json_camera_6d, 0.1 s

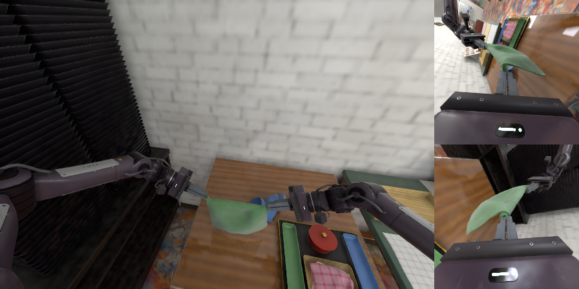R 193 220 615, -88 24 41, -34 -92 -19, 2. L -53 189 655, 88 46 11, -47 81 34, 2. Base. Head 12 36. Camera 1467, 0 -81 -59
{"right": {"position": [0.193, 0.220, 0.615], "rotation": [-0.334, 0.305, -0.892, -0.338, -0.922, -0.188], "gripper": 0.002}, "left": {"position": [-0.053, 0.189, 0.655], "rotation": [-0.066, 0.348, -0.935, -0.473, 0.814, 0.336], "gripper": 0.002}, "base": [0.000, 0.000, 0.000], "head": [0.211, 0.629]}

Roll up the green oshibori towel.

{"right": {"position": [0.193, 0.219, 0.614], "rotation": [-0.336, 0.304, -0.892, -0.338, -0.922, -0.187], "gripper": 0.003}, "left": {"position": [-0.053, 0.188, 0.654], "rotation": [-0.065, 0.347, -0.936, -0.473, 0.815, 0.335], "gripper": 0.004}, "base": [0.000, 0.000, 0.000], "head": [0.210, 0.629]}
